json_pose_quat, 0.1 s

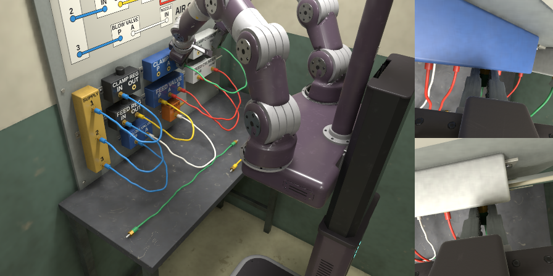R 559 -332 1130, 42 1 -91, 1 -100 -1, 13. L 556 -103 1128, 41 -46 -79, 1 -86 50, 13. Base. Camera -219 857 1693, 45 -67 -59, -81 -58 3
{"right": {"position": [0.559, -0.332, 1.130], "rotation": [0.006, -0.977, -0.004, -0.214], "gripper": 0.013}, "left": {"position": [0.556, -0.103, 1.128], "rotation": [0.255, 0.944, 0.060, 0.203], "gripper": 0.013}, "base": [0.000, 0.000, 0.000]}

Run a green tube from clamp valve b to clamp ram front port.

{"right": {"position": [0.561, -0.333, 1.129], "rotation": [0.007, -0.977, -0.004, -0.213], "gripper": 0.026}, "left": {"position": [0.558, -0.102, 1.126], "rotation": [0.254, 0.944, 0.060, 0.202], "gripper": 0.026}}
